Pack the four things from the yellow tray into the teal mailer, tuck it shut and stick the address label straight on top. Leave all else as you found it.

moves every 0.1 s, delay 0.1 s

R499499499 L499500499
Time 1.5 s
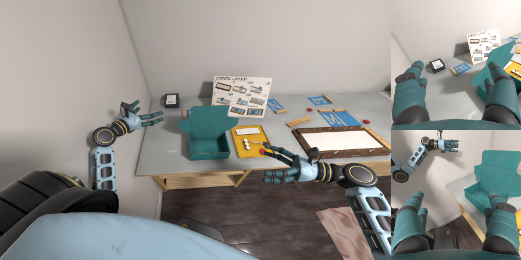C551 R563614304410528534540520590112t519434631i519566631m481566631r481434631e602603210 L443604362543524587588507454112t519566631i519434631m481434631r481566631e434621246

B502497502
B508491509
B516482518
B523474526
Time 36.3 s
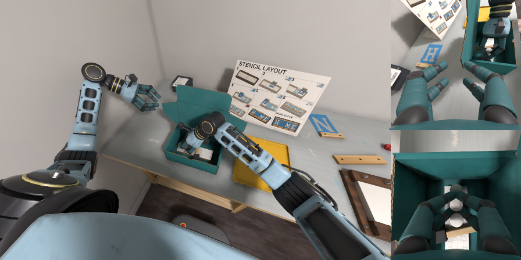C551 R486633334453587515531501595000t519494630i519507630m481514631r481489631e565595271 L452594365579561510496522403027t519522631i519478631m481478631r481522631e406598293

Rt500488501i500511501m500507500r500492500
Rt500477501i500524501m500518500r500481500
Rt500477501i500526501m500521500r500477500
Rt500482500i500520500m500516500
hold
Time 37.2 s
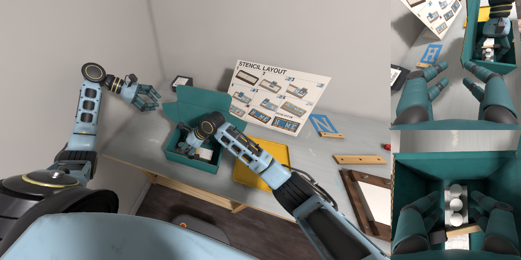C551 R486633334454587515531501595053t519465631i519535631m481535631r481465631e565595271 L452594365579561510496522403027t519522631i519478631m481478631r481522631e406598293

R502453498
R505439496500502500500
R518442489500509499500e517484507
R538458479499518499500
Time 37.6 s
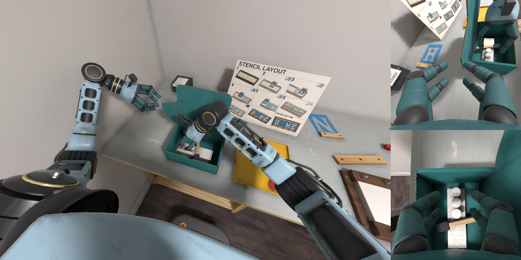C551 R487619334454587515532500595054t519465631i519535631m481535631r481465631e566591274 L452594365579560510496522403027t519522631i519478631m481478631r481522631e406598293

R556478470499526499500
R565491466498530500500
R567498465498531499500
R567501465497532499500
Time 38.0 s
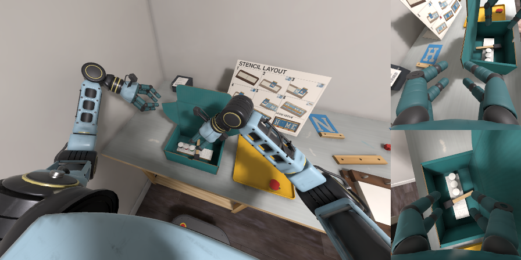C551 R507607324461587529561501579054t519465631i519535631m481535631r481465631e585594264 L452594365579560510496522403027t519522631i519478631m481478631r481522631e406598293

R567502465497532498500
R568502465497532498500
R568504466498533498500
R568509468498533499500e536495447
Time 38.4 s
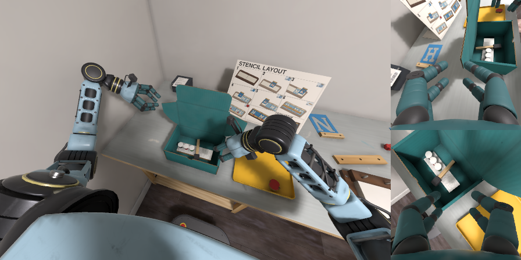C551 R528608314474588539584502554054t519465631i519535631m481535631r481465631e596596252 L452594365579560510496522403027t519522631i519478631m481478631r481522631e406598293

R567516471498533499500e533490444
R566522474497533498500e529487443
R565526476497534498500e525483444
R565529477498534498500
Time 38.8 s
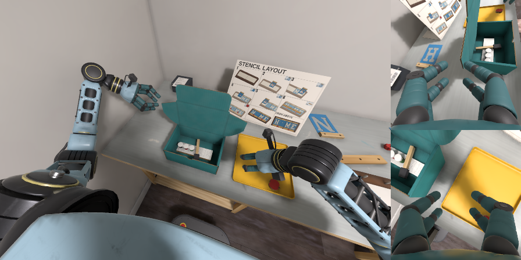C551 R552612304491589544599502515054t519465631i519535631m481535631r481465631e609593232 L452594366579560510496522403027t519522631i519478631m481478631r481522631e406598293

R560528480498531498500
R551524483499526498500
R536516487499519499500
R520508492
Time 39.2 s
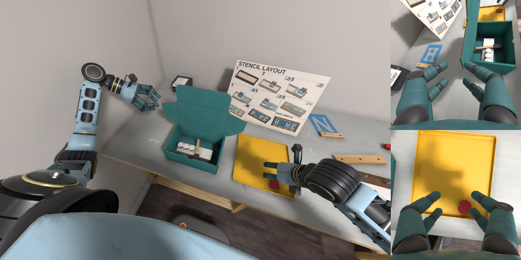C551 R576623297511590542596501474054t519465631i519535631m481535631r481465631e616584212 L452594366579560510496522403027t519522631i519478631m481478631r481522631e406598293

hold
R502501499
hold
R500500499
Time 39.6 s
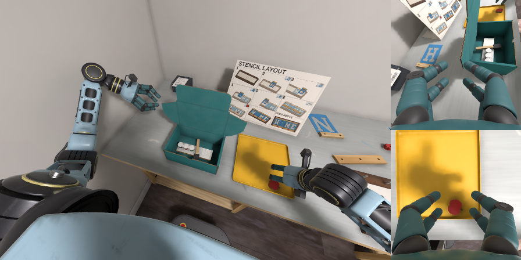C551 R579624295513590541595501468054t519465631i519535631m481535631r481465631e616583211 L452594366579561510496522403027t519522631i519478631m481478631r481522631e406598293

hold
R500502499t500499500i500501500m500501500r500499500
R499512500500498499500
R498523500500496499500
R498527500500495500500
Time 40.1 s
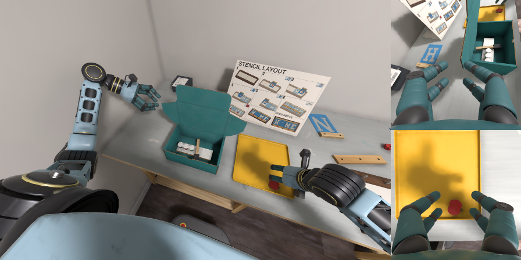C551 R579626296513590541595500469055t519465631i519536631m481535631r481465631e616583211 L452594366579561510496522403027t519522631i519478631m481478631r481522631e406598293

R499524499
R500519499500498500500
R500514499
R500509499
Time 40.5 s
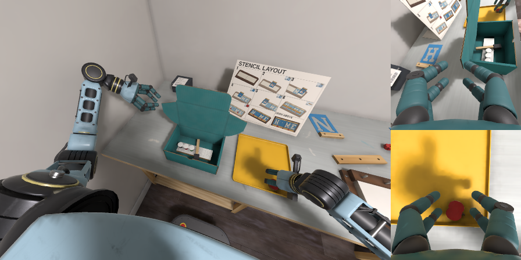C551 R579635296512591541596500473055t519464631i519536631m481535631r481464631e615586209 L452594366579561510496522403027t519522631i519478631m481478631r481522631e406598293

hold
hold
hold
Rt500512500i500488500m500488500r500512500
hold
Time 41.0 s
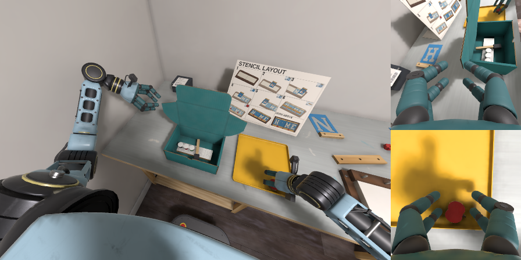C551 R579637296511591541596500474055t519465631i519536631m481536631r481465631e614586209 L452594366579561510496522403027t519522631i519478631m481478631r481522631e406598293

Rt500512500i500488500m500488500r500512500
Ri500494500m500489500r500511500
Rt500505500i500494500m500495500r500505500
Rt500503499i500495499m500495499r500505499
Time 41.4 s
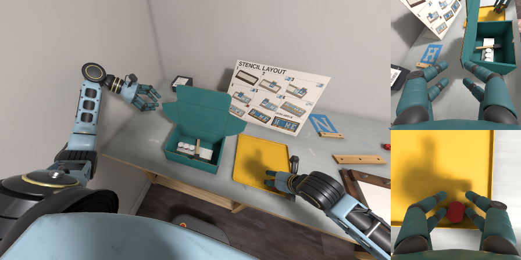C551 R579637296512591541596500474029t519478631i519524631m481526632r481474631e615586209 L452594366579561510496522403027t519522631i519478631m481478631r481522631e406598293

Rt500508496i500486495m500485495r500514495
Rt500513494i500479491m500476491r500524491
Rt500512495i500481491m500475490r500524491
Rt500509498i500487495m500477492r500522493
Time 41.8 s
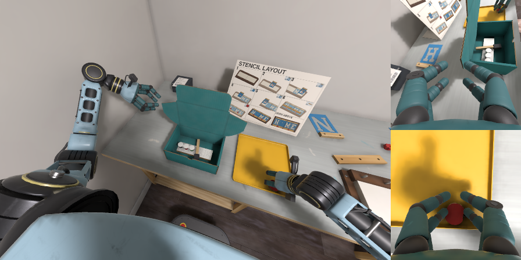C551 R579637296512591541596500474009t519486628i519512628m481522630r481477630e614586209 L452594366579561510496522403027t519522631i519478631m481478631r481522631e406598293

R500495499t500502501i500497500m500480494r500520494
R500484499t500489505i500516507m500497501r500503501
R500474499r500504501
R500469499m500496501r500505501
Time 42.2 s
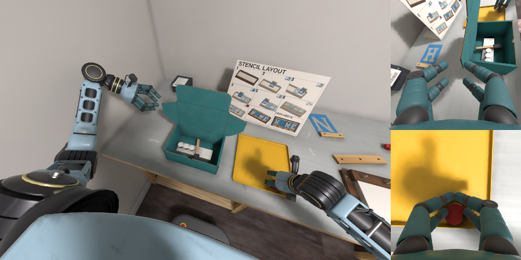C551 R579635296512591541596500474000t519490628i519506626m481523631r481477631e615586209 L452594366579561510496522403027t519522631i519478631m481478631r481522631e406598293

R500475499m500494500r500507500
R500485499m500493499r500507499
Rr500508498
Rm500492498r500509498
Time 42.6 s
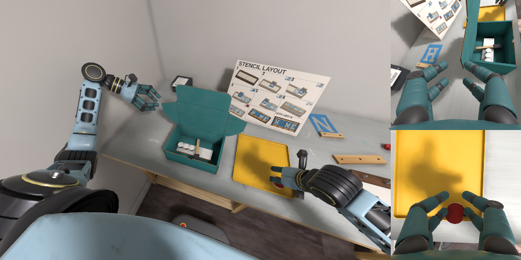C551 R579626296512591541596500474022t519481631i519519631m481524633r481477633e616583211 L452594366579561510496522403027t519522631i519478631m481478631r481522631e406598293

Rm500491497
Rm500490497r500510497
R493496502500494500500
R479489506500484500500m500489497r500511497
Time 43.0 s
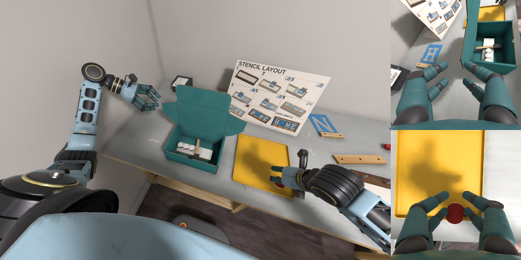C551 R579626296512591541596500474023t519480631i519519631m481523632r481477632e616583211 L452594366579561510496522403027t519522631i519478631m481478631r481522631e406598293

R468483509500475500500m500488496r500511496e497508520
R462480510500470500500r500512496
R461480511500469501500m500487496
R460480511500469501500m500487496r500513496
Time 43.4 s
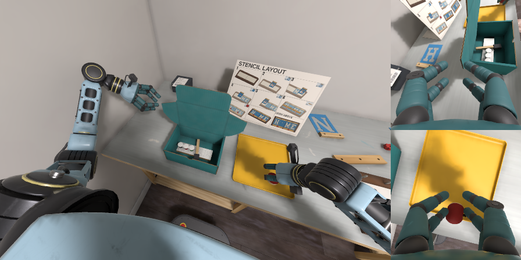C551 R569621299501591542600499499023t519480631i519520631m481523632r481477632e615586217 L452594366579561510496522403027t519522631i519478631m481478631r481522631e406598293

R460480512500469501500m500486495r500514496
R458481513500469501500r500514495
R455484517500469501500m500485495r500515495
R452487521500469501500
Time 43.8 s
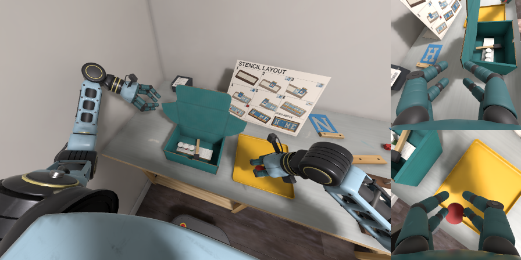C551 R552613304483591538591500542023t519480631i519520631m481523632r481477632e609592234 L452594366579561510496522403027t519522631i519478631m481478631r481522631e406598293

R449491524500470501500m500484495r500516495
R447494527500471501500
R445497529501472501500m500483494r500517494
R445499530501473501500m500482494
